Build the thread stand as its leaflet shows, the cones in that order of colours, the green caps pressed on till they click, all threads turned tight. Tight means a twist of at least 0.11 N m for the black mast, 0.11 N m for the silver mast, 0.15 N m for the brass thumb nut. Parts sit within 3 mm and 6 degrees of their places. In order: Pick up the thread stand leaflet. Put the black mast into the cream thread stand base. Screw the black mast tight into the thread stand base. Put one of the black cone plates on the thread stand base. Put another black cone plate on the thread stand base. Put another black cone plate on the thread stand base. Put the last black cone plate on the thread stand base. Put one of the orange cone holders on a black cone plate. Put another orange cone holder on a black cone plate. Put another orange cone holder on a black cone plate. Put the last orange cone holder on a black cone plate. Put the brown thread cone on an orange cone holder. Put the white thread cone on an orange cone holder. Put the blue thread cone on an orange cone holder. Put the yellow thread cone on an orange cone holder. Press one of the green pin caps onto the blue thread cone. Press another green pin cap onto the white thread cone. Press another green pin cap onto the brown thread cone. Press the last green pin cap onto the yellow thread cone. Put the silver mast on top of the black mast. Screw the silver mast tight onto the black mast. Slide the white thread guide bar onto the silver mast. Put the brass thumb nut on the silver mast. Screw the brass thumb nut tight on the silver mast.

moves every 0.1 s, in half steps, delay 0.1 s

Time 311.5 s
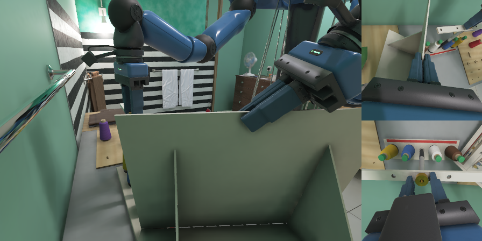C521 R469541365499600501562501422036e519499425 L524526313428569511497482598007e610521364

hold
hold
hold
R500498503500524500500
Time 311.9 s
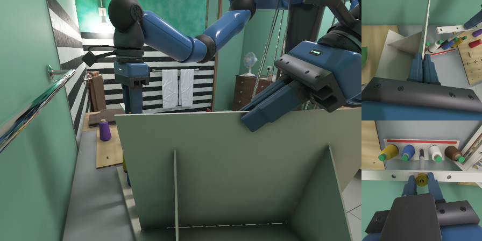C521 R469541365499600501562501422027e519499425 L524526313428569511497482598007e610521364

R500498503499570502500
R500498500499600502500
R500498500500606500500
R502498501497608500500
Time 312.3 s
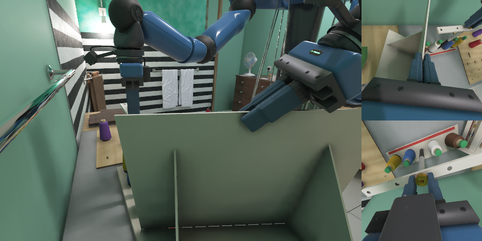C521 R469541365499600501521501402027e519499425 L524526313428569511497482598007e610521364

R502498501497608500500
R500500500499608502500
R500500500499608502500
R500500500499608502500
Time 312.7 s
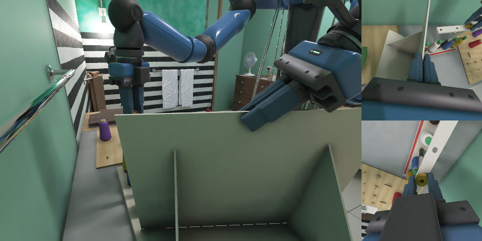C521 R469541365499600501433500425027e519499425 L524525313428569511497482598007e610521364

R500500500497608500500
R498500499497608500500
R498500499499608502500
R498500499499608502500
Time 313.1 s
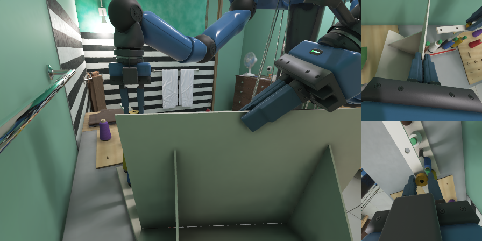C521 R469541365500600501401500489027e519499425 L524525313428569511497482598007e610521364

R498500499499608502500
R498500499499608502500
R497500498499608502500
R497500498500608503500
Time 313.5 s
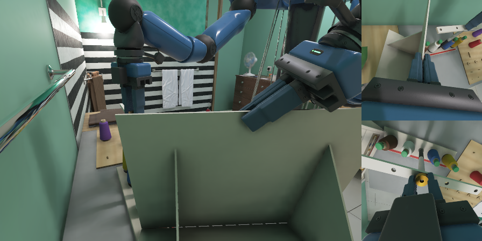C521 R470541365500600501425500567027e519499425 L524525313428569511497482598007e610521364

R497500500500608503500
R496500499498606503500
R496500499499608502500
R497500500499608502500
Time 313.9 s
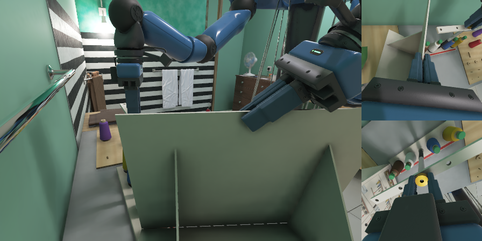C521 R470542365500600500499500600027e519499425 L524525313428569511497482598007e610521364

R497500500499608502500
R497500500499608502500
R497500500499608502500
R497500500499608502500
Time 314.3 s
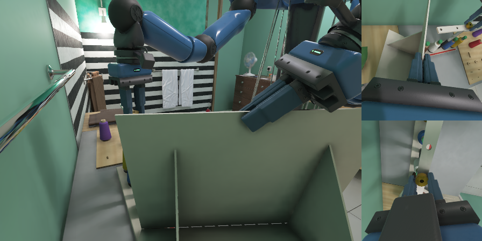C521 R469542365500600501573500568027e519499425 L524525313428569511497482598007e610521364

R498500503499608502500
R499500502499608502500
R499500502500608503500
R499500502500584503500
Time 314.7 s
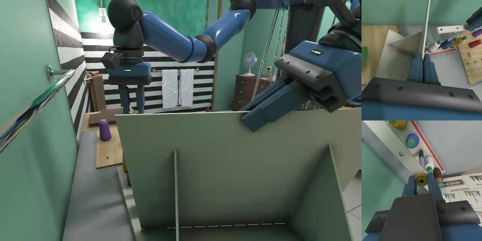C521 R469542365500600500600500491027e519499425 L524526313428569511497482598007e610521364

R499500502500540503500
hold
hold
R499500502500500500510
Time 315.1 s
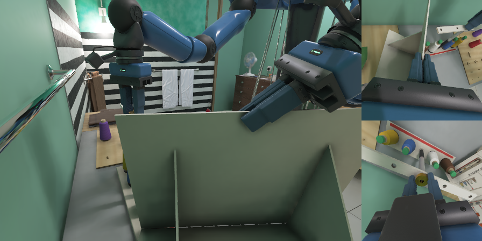C521 R469542365500600500589500454027e519499425 L524525313428569511497482598007e610521364

R499500502500500500509
hold
hold
R502498501499492502500
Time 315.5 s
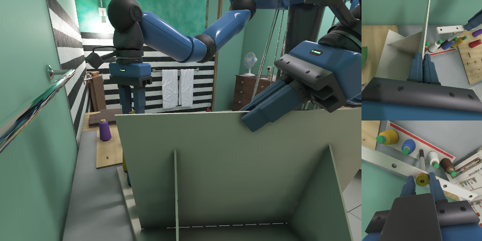C521 R469542365500600500589500454037e519499425 L524525313428569511497482598007e610521364

R502498501500452500500
R502498501502412501500
R502498501500396500500
R502498501500392500500
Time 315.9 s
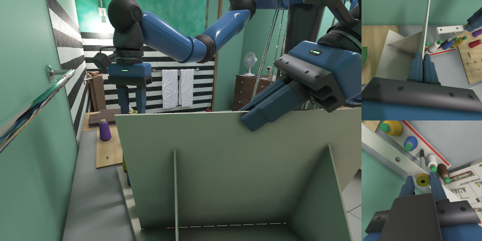C521 R469542365499600500599501488036e519499425 L524525313428569511497482598007e610521364

R499498502500392500500
R502500501501392498500
R502500501503392500500
R502498501500392500500
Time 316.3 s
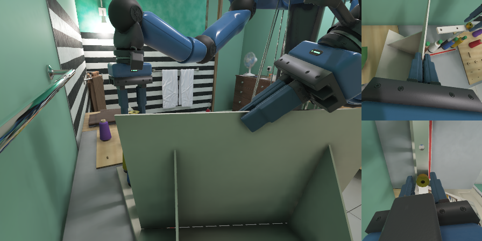C521 R469542365500600500576500565036e519499425 L524525313428569511497482598007e610521364

R500498500500392500500
R500498500500392500500
R502498501500392500500
R500498503503392500500
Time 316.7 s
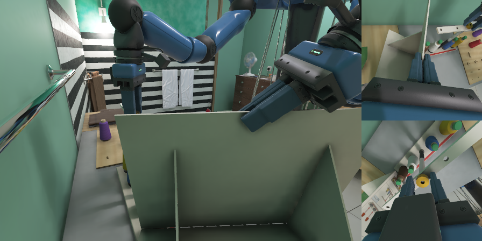C521 R469542364499600500502500600036e519499425 L524525313428569511497482598007e610521364

R500500503503392500500
R502498501500392500500
R502498501500392500500
R500500500501392498500
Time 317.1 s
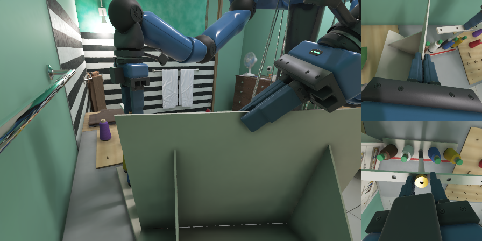C521 R469542365499600500427499568036e519499426 L524526313428569511497482598007e610521364

R500500500501392498500
R502498501500392500500
R502498501500392500500
R502498501500392500500
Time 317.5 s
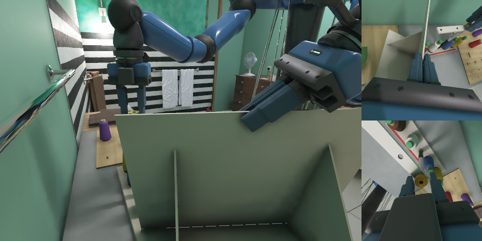C521 R469542365500600500400500491036e519499425 L524526313428569511497482598007e610521364

R502498501500392500500
R502500501502392501500
R500500500502392501500
R500498500500392500500
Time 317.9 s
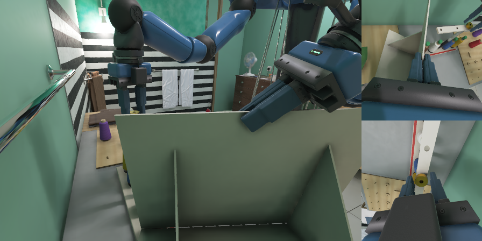C521 R469542365499600500440500420036e519499425 L524525313428569511497482598007e610521364

R500498503500392500500
R500498503500392500500
R502498501501392498500
R502498501501400498500
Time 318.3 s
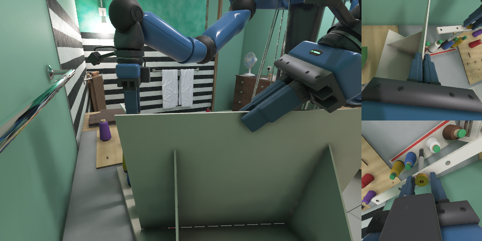C521 R469542365499600500519500402036e519499426 L524526313428569511497482598007e610521364

R500500500500440500500
R500500500499480502500
hold
hold
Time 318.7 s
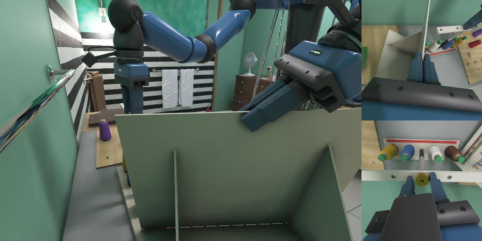C521 R469542365499600500563501422036e519499425 L524526313428569511497482598007e610521364

R500498503500502500464
hold
hold
hold
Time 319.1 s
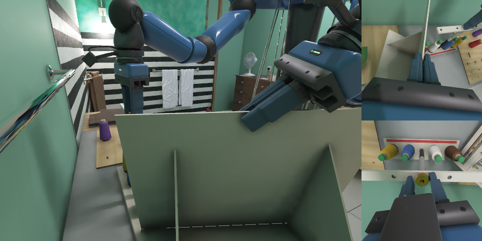C521 R469542365499600500562501422034e519499426 L524525313428569511497482598007e610521364

hold
hold
R502498501500508500500
R502498501500546500500
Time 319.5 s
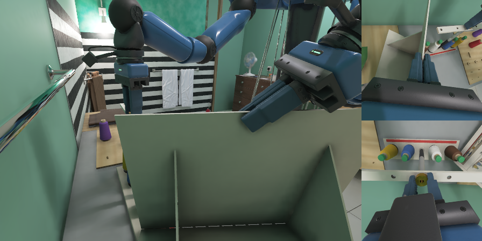C521 R469542365499600500562500422025e519499426 L524526313428569511497482598007e610521364

R502500501500586500500
R500500500500604500500
R500500500500608500500
R502500501499608502500
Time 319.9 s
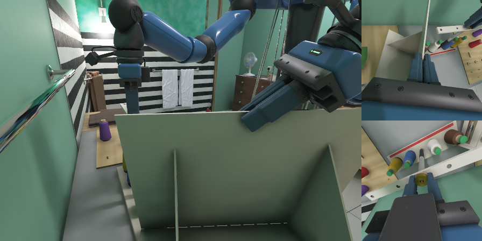C521 R469542365499600501511501401025e519499425 L524525313428569511497482598007e610521364

R500500500499608502500
R500500500497608500500
R500500500497608500500
R500500500499608502500
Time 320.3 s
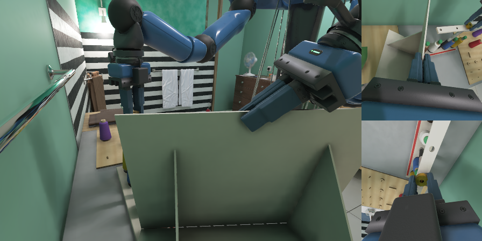C521 R469542365500600501434500425025e519499425 L524525313428569511497482598007e610521364

R500500497499608502500
R498500499498608503500
R498500499498608503500
R498500499499608502500
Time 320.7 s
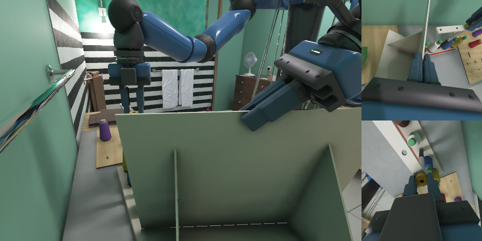C521 R469542365500600501400500499025e519499425 L524525313428569511497482598007e610521364

R498500499499608502500
R497500498499608502500
R497500498499608502500
R496500499498608503500
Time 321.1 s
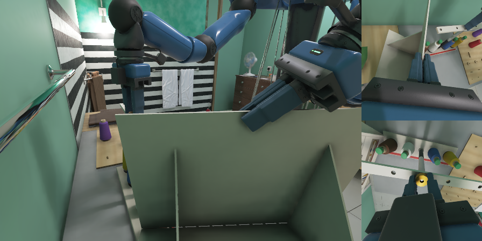C521 R470542365500600501432500574025e519499425 L524525313428569511497482598007e610521364

R496500499499608504500
R496500499500608503500
R497500500499608502500
R497500500499610502500
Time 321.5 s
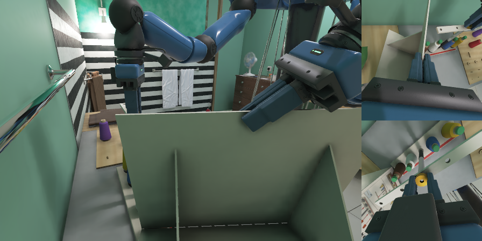C521 R470542365500600501509499600025e519499425 L524525313428568511497482598007e610521364

R497500500499608502500
R497500500500608503500
R496500502500608503500
R498500503499608502500
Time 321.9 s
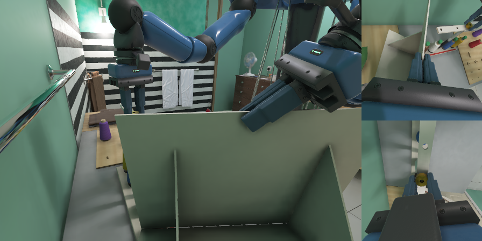C521 R469542364500600501580500560025e519499425 L524525313428569511497482598007e610521364

R498500503499608502500
R499500502499608502500
R499500502499600502500
R499500502500562503500
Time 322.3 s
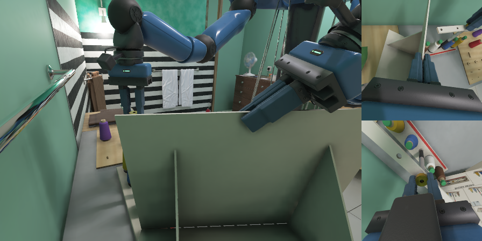C521 R469542365500600500598500481025e519499425 L524526313428569511497482598007e610521364

R499500502500522503500
hold
hold
R499500502500500503511
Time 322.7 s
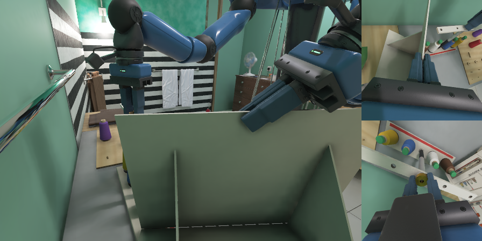C521 R469542365500600500589500454025e519499425 L524525313428569511497482598007e610521364

hold
hold
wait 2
R502498501500498500500
R502498501500492500500
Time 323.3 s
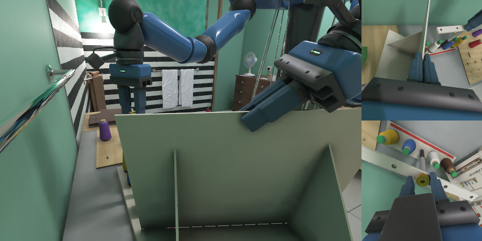C521 R469542365499600500589501454036e519499426 L524526313428569511497482598007e610521364

R500498500500456500500
R502498501500418500500
R502498501500402500500
R502500501500398500500
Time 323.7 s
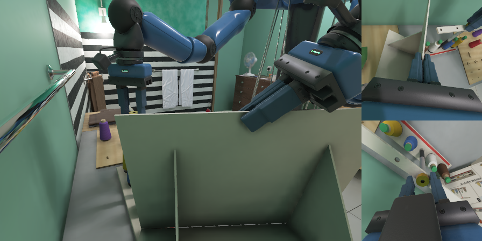C521 R469542365499600500599501486036e519499426 L524525313428569511497482598007e610521364

R500498500500398500500
R500498500502398501500
R502498501503398500500
R502500501501398498500
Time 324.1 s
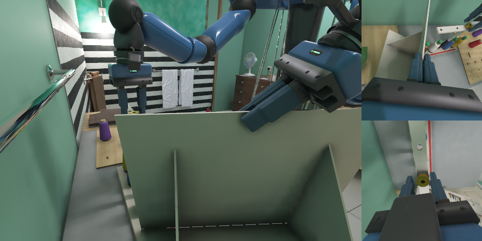C521 R469542365499600500580501560036e519499425 L524525313428569511497482598007e610521364

R500498503500398500500
R500498503500398500500
R502498501501398498500
R500500500501398498500
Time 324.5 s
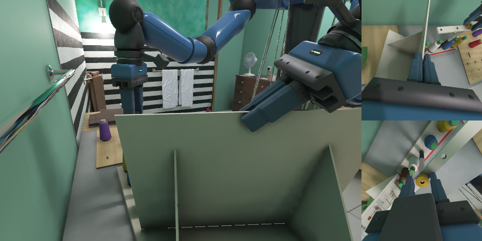C521 R469542365499600500513500599036e519500426 L524526313428569511497482598007e610521364

R500500500500398500500
R502498501500398500500
R502498501502398501500
R502498501502398501500
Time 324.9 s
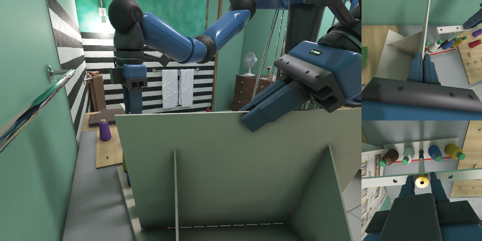C521 R469542365499600500438500579036e519499426 L524526313428569511497482598007e610521364

R502498501501398498500
R500498503501398498500
R499500502500398500500
R500500500500400500500
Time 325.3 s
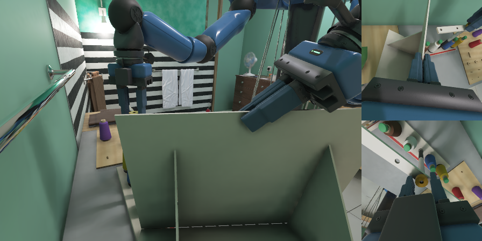C521 R469542365499600500401499511036e519499425 L524525313428569511497482598007e610521364

R502498501500400500500
R502498501500398500500
R502500501502398501500
R502498501502398501500
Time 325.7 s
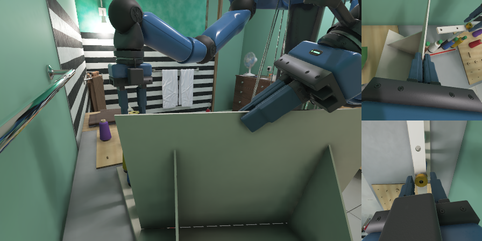C521 R469542365499600500422500438036e519499426 L524526313428569511497482598007e610521364

R502498501501398498500
R499498502501398498500
R499498502500398500500
R502500501500404500500
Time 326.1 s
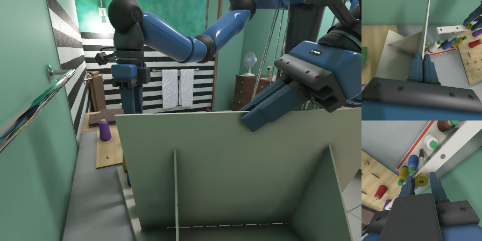C521 R469542365500600501489501401036e519499425 L524525313428569511497482598007e610521364

R502500501500442500500
hold
R502498501500498500500
hold
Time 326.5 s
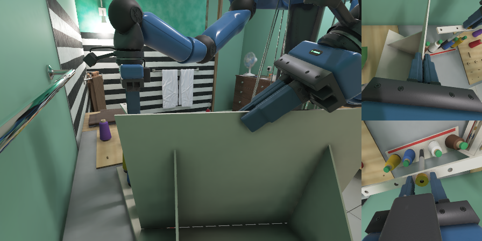C521 R469542365499600500534501406036e519499425 L524525313428569511497482598007e610521364

R500498500500500500464
hold
hold
hold
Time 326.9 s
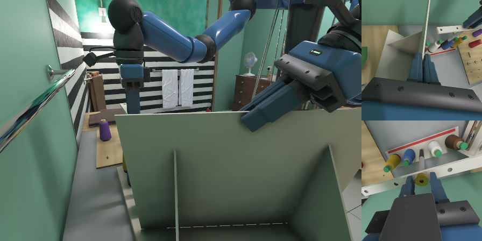C521 R469542365499600501535501406036e519499425 L524526313428569511497482598007e610521364

hold
hold
R502500501500508500500
R502500501499546502500
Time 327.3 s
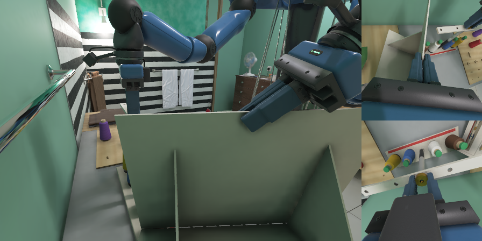C521 R469542365499600501532501405025e519499425 L524525313428569511497482598007e610521364

R502500501499586502500
R500500500499602502500
R500500500499604502500
R500500500499604502500
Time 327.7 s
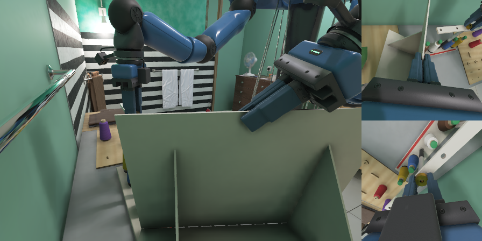C521 R469542365499600501471501404025e519499425 L524525313428569511497482598007e610521364

R500500500497606500500
R500500500497606500500
R501500498499606502500
R500500497499606502500
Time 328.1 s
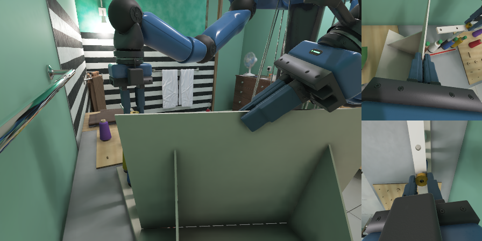C521 R469542365500600501410500456025e519499425 L524525313428569511497482598007e610521364

R500500497498604503500
R498500499498604503500
R497500498499606502500
R497500498499606502500
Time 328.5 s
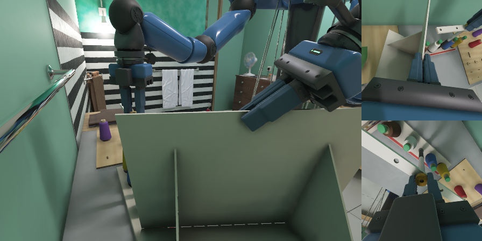C521 R469542365500600501406500535025e519499426 L524525313428569511497482598007e610521364

R497500498498606503500
R497500498499604502500
R497500498499604502500
R496500499499606502500
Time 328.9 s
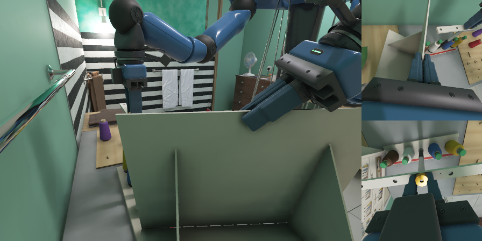C521 R470542365500600501461500592025e519499425 L524525313428568511497482598007e610521364

R496500499499606502500
R496500499500606503500
R496500499500606503500
R496500502499606502500
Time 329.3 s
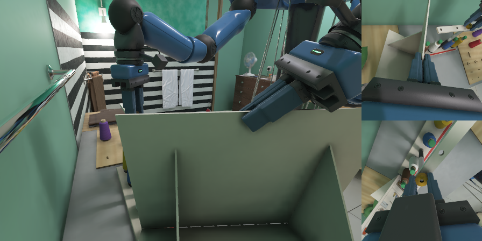C521 R470542364500600501541499591025e519499425 L524525313428568511497482598007e610521364

R496500502499606502500
R496500502500606503500
R496500502500598503500
R498500503500560503500
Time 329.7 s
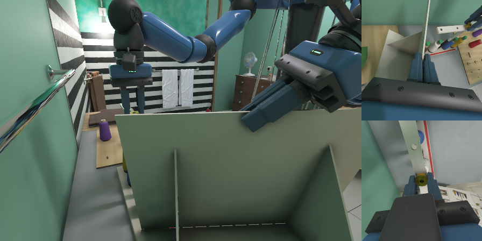C521 R469542364500600501594500533025e519499425 L524525313428569511497482598007e610521364

R498500503500520503500
hold
R498500503499502502500
hold
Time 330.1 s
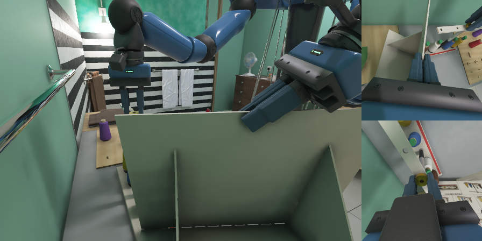C521 R469542364500600500599500517025e519499425 L524525313428569511497482598007e610521364

hold
R498500503502500501511
hold
hold
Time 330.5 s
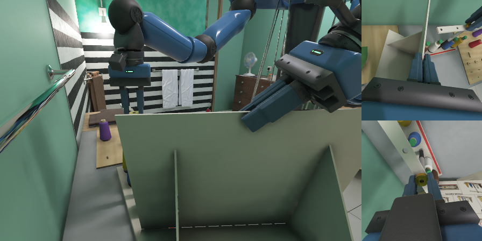C521 R469542364500600501599500516026e519499425 L524525313428569511497482598007e610521364

R499500502499500502500
R502498501
hold
hold
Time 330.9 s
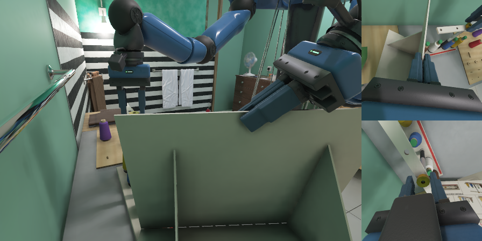C521 R469542365499600500599501516036e519499426 L524526313428569511497482598007e610521364

hold
hold
R490476523498500503524
R477456546495500509500
